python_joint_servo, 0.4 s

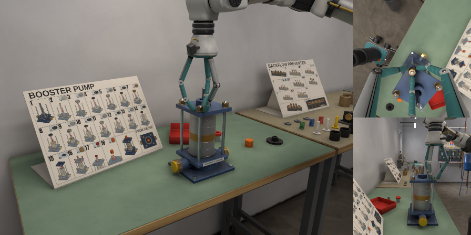R joints 119 -11 -95 87 115 -82 98, 444 262 231, 0 0 -100, 100 -5 0, 27, tips 0 -20 199, 18 10 200, -17 10 200. Torso joints 317. Camera -149 811 458, 75 -58 -31, -61 -79 1
arm.servo_j([2.070, -0.187, -1.662, 1.525, 2.013, -1.430, 1.706])
arm.gripper.move(0.027)
arm.move_thumb(0.000, -0.020, 0.199)
arm.move_index(0.018, 0.010, 0.200)
arm.move_middle(-0.017, 0.010, 0.200)
torso.move(0.317)

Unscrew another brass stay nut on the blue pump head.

arm.servo_j([2.167, -0.209, -1.749, 1.510, 2.127, -1.341, 2.430])
arm.gripper.move(0.016)
arm.move_thumb(0.000, -0.015, 0.199)
arm.move_index(0.013, 0.007, 0.200)
arm.move_middle(-0.012, 0.007, 0.200)
